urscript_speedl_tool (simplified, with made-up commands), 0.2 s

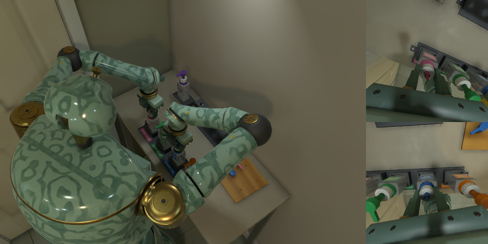R -24 1057 624, -1 100 1, 70 1 -71, 31. L -137 1058 789, 0 100 0, 70 1 -71, 31. Base. Camera 2025, 0 82 57, 100 1 0

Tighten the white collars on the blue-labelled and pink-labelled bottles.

right: speedl(in_tool([0.001, 0.004, 0.002, 0.00, 0.00, 0.00]), a=5)
right: rq_move(210)
left: speedl(in_tool([0.000, 0.000, 0.000, 0.00, 0.00, 0.00]), a=5)
left: rq_move(210)
set_base([0.000, 0.000, 0.00])
